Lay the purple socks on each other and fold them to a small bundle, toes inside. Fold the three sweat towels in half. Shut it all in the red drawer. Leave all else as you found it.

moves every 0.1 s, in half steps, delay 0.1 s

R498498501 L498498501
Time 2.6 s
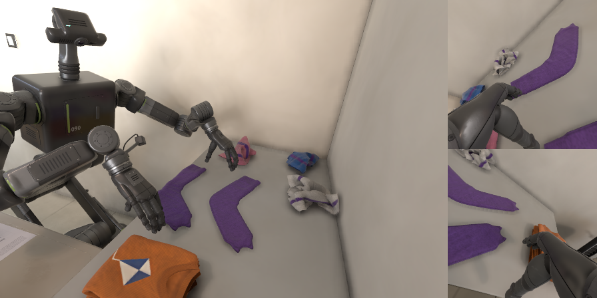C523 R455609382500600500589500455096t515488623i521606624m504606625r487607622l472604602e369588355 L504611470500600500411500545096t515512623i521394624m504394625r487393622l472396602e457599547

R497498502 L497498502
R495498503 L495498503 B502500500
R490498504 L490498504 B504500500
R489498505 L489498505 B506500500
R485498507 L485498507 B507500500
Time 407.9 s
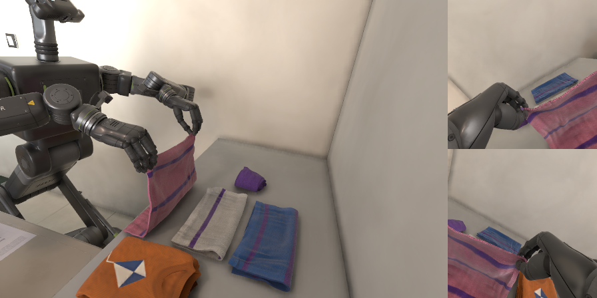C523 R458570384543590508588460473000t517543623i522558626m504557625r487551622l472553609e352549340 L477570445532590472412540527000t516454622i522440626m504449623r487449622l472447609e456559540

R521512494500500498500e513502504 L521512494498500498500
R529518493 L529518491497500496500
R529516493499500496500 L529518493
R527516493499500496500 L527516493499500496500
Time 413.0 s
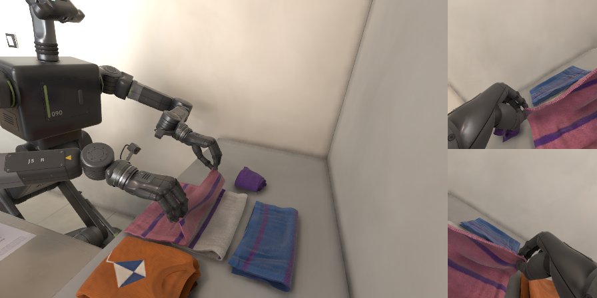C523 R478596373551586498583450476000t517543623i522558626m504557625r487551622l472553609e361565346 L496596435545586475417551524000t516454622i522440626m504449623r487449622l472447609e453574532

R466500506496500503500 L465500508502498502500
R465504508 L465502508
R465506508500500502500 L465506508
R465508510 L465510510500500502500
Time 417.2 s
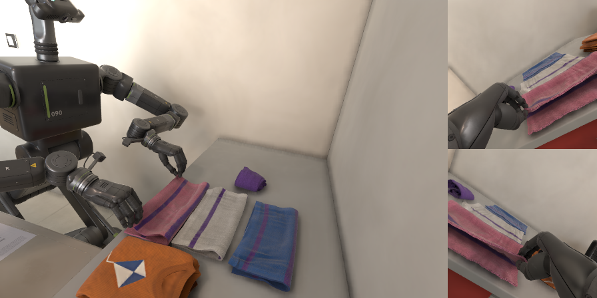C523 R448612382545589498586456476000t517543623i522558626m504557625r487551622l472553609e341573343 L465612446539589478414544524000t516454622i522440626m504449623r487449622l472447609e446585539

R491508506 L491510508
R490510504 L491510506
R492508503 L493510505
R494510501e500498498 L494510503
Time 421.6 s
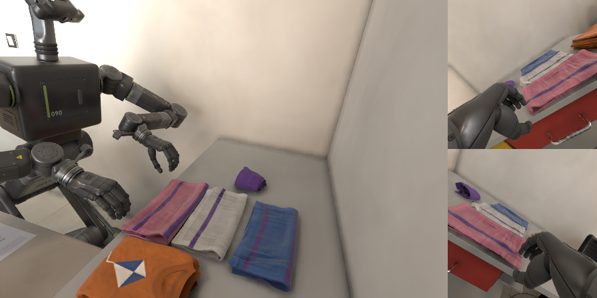C523 R435610388540591500588461473035t515522624i521572625m504572625r487572622l472574609e335570341 L454610452532592479412537528035t515478625i521428626m504428625r487428622l473426609e446584542

R499468506503500506500t500498500i500502500m500502500r500502500l500502500 L502468510501502506500t500502500i500498500m500498500r500498500l500498500
R499470506503502506500t500498500i500501500m500501500 L504470510501502506500i500499500
R499470504503502504500t500498500i500501500m500501500l501502500 L504470510503502506500i500499500l500498500
R499472504503500504500i500501500m500501500r500501500 L504472510503502506500
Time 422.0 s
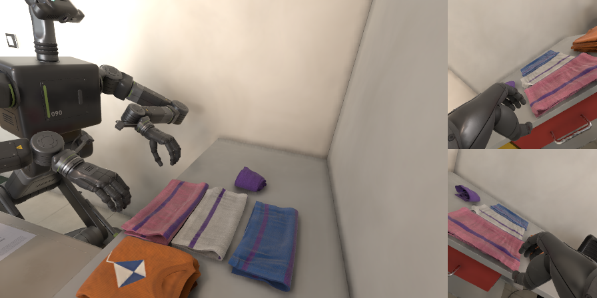C523 R435604389537593502589465471039t515520624i521574625m504574625r487574622l472576609e337567340 L455604454528594480410533530039t514480625i521426626m504426625r487426622l473424609e447581544

R498478502e506482497 L501478506501502504500
L501486504
hold
hold
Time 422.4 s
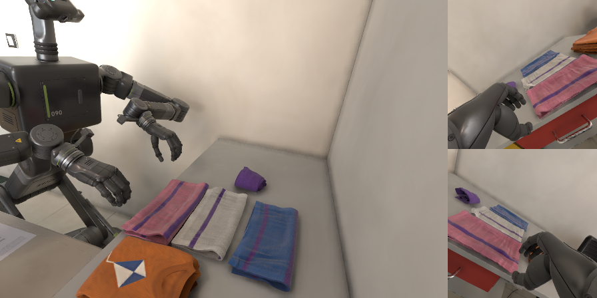C523 R435601389536593503590466471040t515520624i521574625m504575625r487575622l473577609e338565340 L455601455526594480410532530039t514480625i521426626m504426625r487426622l473423609e448579545

L498500500
hold
hold
hold
R500498500 L500500500
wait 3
E495499
E478498
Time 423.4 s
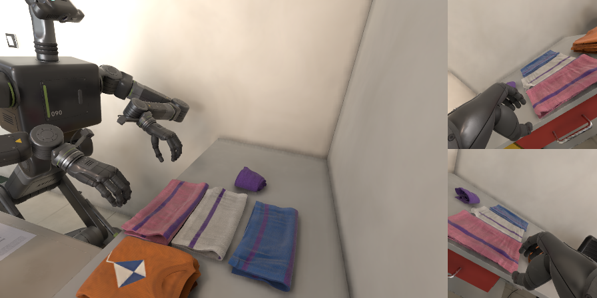C523 R435601389536593503590466471040t515520624i521574625m504575625r487575622l473577609e338565340 L455601455526594480410532530039t514480625i521426626m504426625r487426622l473423609e448579545

E452495
E422492
E394488
E370486
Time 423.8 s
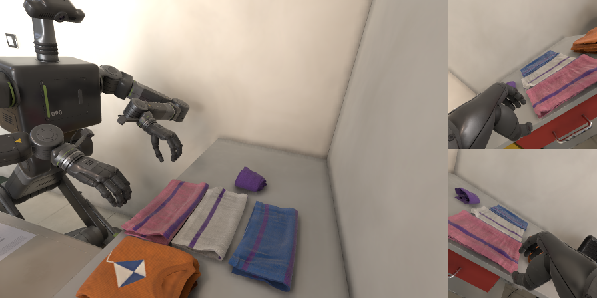C523 R435601389536593503590466471040t515520624i521574625m504575625r487575622l473577609e338565340 L455601455526594480410532530039t514480625i521426626m504426625r487426622l473423609e448579545

E351484
E340483
E335482
E339482
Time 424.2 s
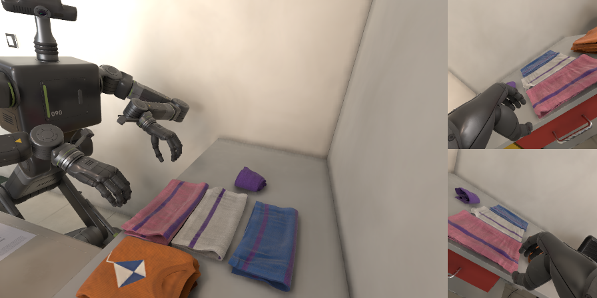C523 R435601389536593503590466471040t515520624i521574625m504575625r487575622l473577609e338565340 L455601455526594480410532530039t514480625i521426626m504426625r487426622l473423609e448579545

E350483
E367485
E391488
E419491
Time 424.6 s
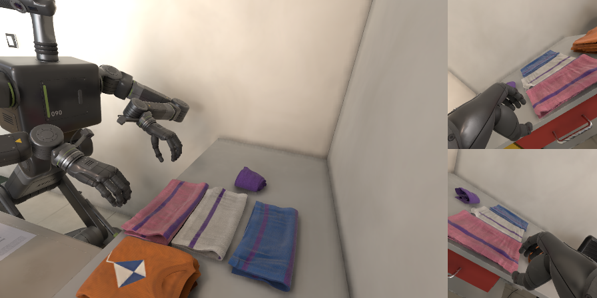C523 R435601389536593503590466471040t515520624i521574625m504575625r487575622l473577609e338565340 L455601455526594480410532530039t514480625i521426626m504426625r487426622l473423609e448579545

E450495
hold
hold
hold
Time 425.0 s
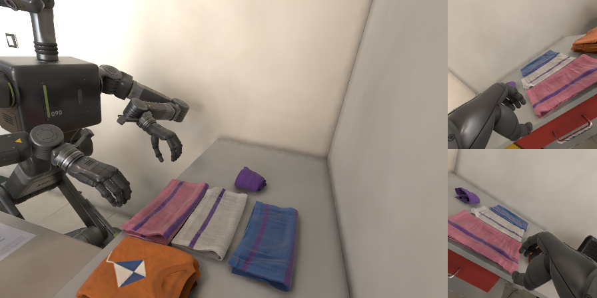C523 R435601389536593503590466471040t515520624i521574625m504575625r487575622l473577609e338565340 L455601455526594480410532530039t514480625i521426626m504426625r487426622l473423609e448579545

hold
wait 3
Re499518504
Re495540510
Re491556516
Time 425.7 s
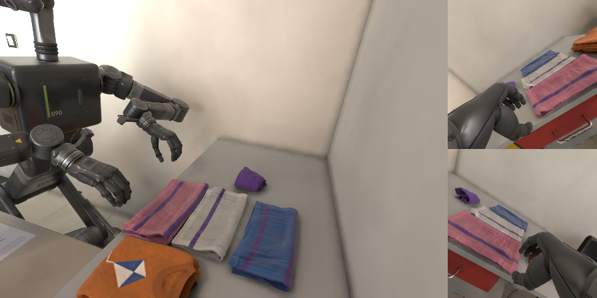C523 R436601389536593503590466471040t515520624i521574625m504575625r487575622l473577609e337569341 L455602455526594480410531530039t514480625i521426626m504426625r487426622l473423609e448579545

Re490558520
Re492560524
Re493562528
Re494564532
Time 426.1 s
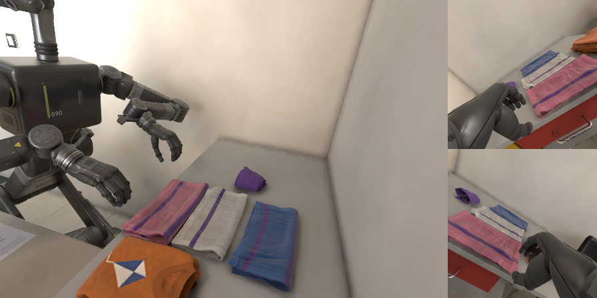C523 R435601389536593503590466471040t515520624i521574625m504575625r487575622l473577609e336580345 L455601455526594480410532530039t514480625i521426626m504426625r487426622l473423609e448579545

Re496564536
Re497566539
Re499568545
Re502564548
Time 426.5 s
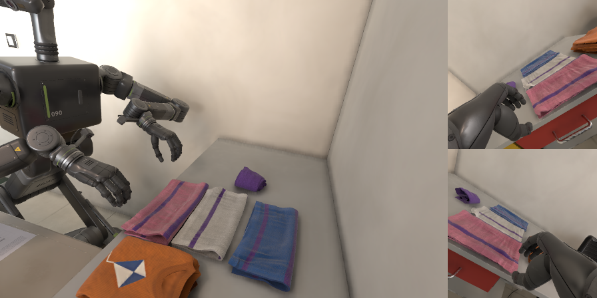C523 R435601389536593503590466471040t515520624i521574625m504575625r487575622l473577609e335593353 L455601455526594480410531530039t514480625i521426626m504426625r487426622l473423609e448579545

hold
hold
hold
hold
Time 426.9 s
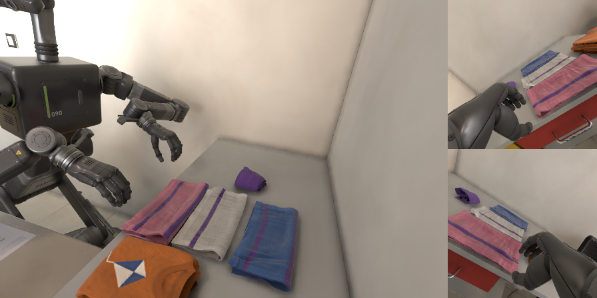C523 R435601389536593503590466471040t515520624i521574625m504575625r487575622l473577609e335598356 L455601455526594480410532530039t514480625i521426626m504426625r487426622l473423609e448579545

E509502
E529506
E558511
E589517
E617522
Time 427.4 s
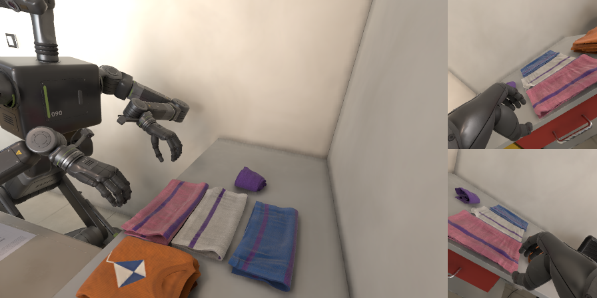C523 R435601389536593503590466471040t515520624i521574625m504575625r487575622l473577609e335598356 L455601455526594480410532530039t514480625i521426626m504426625r487426622l473423609e448579545

E639527
E654530
E659531
E656530
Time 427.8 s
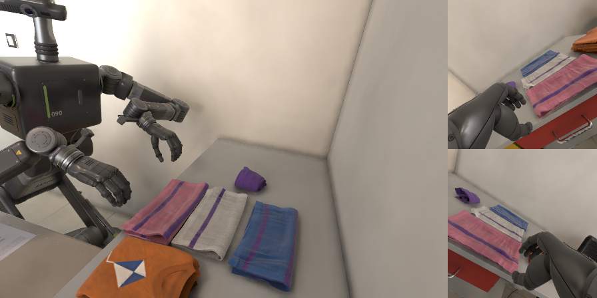C523 R435601389536593503590466471040t515520624i521574625m504575625r487575622l473577609e335598356 L455601455526594480410532530039t514480625i521426626m504426625r487426622l473423609e448579545

E644528
E625524
E599519
E567513
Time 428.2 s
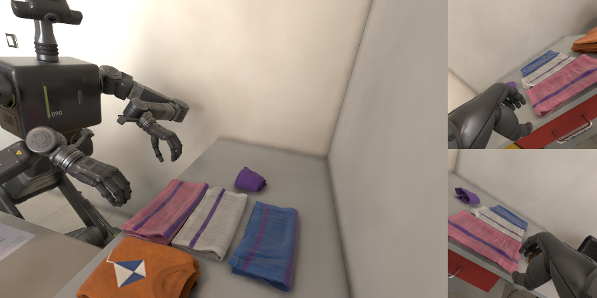C523 R435601389536593503590466471040t515520624i521574625m504575625r487575622l473577609e335598356 L455601455526594480410532530039t514480625i521426626m504426625r487426622l473423609e448579545

hold
hold
hold
hold
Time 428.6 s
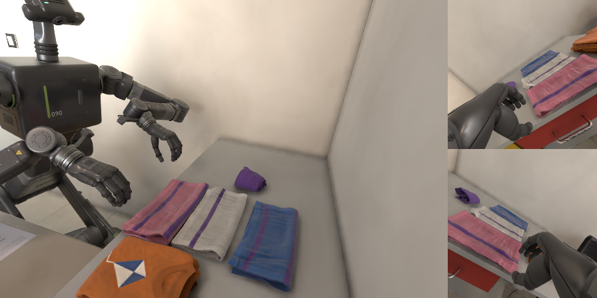C523 R435601389536593503590466471040t515520624i521574625m504575625r487575622l473577609e335598356 L455601455526594480410532530039t514480625i521426626m504426625r487426622l473423609e448579545

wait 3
R500498500 L500498500
R502498499 L502498499 B499500500
R506498498 L504498499 B497500500
R508498499 L506498498 B496499500
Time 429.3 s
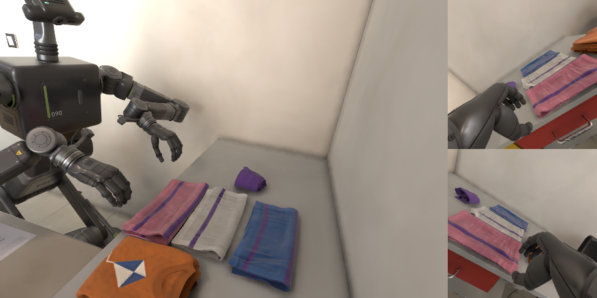C523 R436601389536593503590466471040t515520624i521574625m504575625r487575622l473577609e335598357 L455602455526594480410531531039t514480625i521426626m504426625r487426622l473423609e447579545

R508498499 L510496498 B494499500
R512498498 L514498497 B493499500
R516498496 L516498496 B492498500
R519496495 L519498495e504488500 B490498500
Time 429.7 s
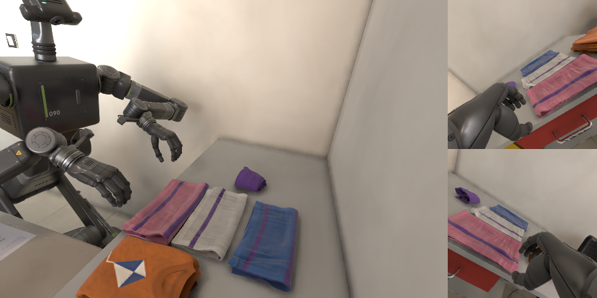C523 R436601389536593503590466471040t515520624i521574625m504575625r487575622l473577609e334598358 L455602455526594480410531531039t514480625i521426626m504426625r487426622l473423609e445579546

R521498492 L521496492 B489498500
R521496494 L523496493 B488498500
R525498493 L526498494 B487498500
R529498491 L529498493 B486498500
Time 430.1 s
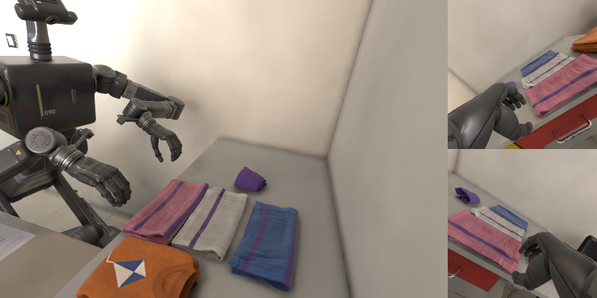C523 R435601389536593503590466471040t515520624i521574625m504575625r487575622l473577609e333598360 L455601454526594480410531530039t514480625i521426626m504426625r487426622l473423609e440577548

R529498491 L529498491 B486498500
R531496490 L531498490 B485497500
R531498490 L531498490 B485497500
R532498490 L531496490 B484497501
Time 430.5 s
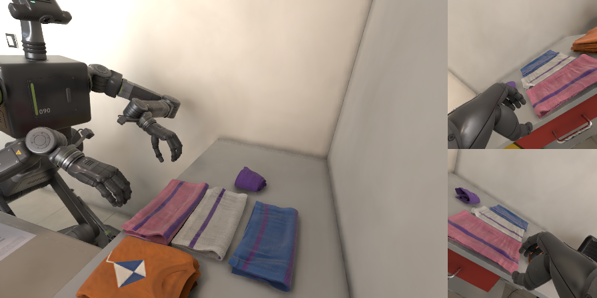C523 R435601389536593503590466471040t515520624i521574625m504575625r487575622l473577609e331598363 L455602455526594480410531530039t514480625i521426626m504426625r487426622l473423609e435576549

R533498492 L532496490 B484497501
R531496492 L533496492 B484497500
R532498490 L532498490 B484498499
R532498490 L531498490e506490493 B484498500
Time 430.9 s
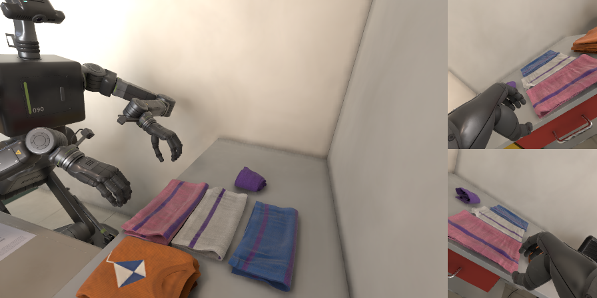C523 R435601389536593503590466471040t515520624i521574625m504575625r487575622l473577609e330597366 L455601455526594480410531530039t514480625i521426626m504426625r487426622l473423609e428576550

R532496490 L532498490 B484497500
R531496490 L531498490 B485497500
R531498490 L528498489 B485497500
R529498491 L529498491 B485498501
